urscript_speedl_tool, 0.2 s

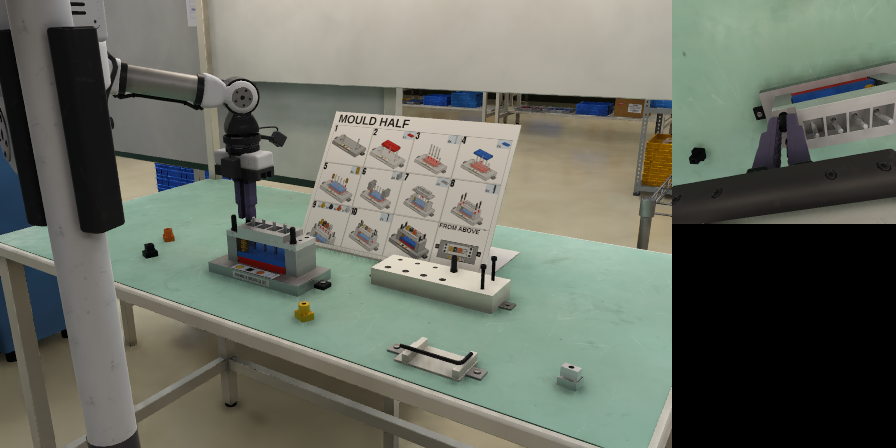R -179 346 1182, 0 100 1, 82 0 -58, 9. Base. Camera 452, -1 30 95, 100 2 0

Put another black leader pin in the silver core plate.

speedl(in_tool([0.003, -0.002, 0.000, 0.00, 0.00, 0.00]), a=5)
rq_move(200)
set_base([0.000, 0.000, 0.00])
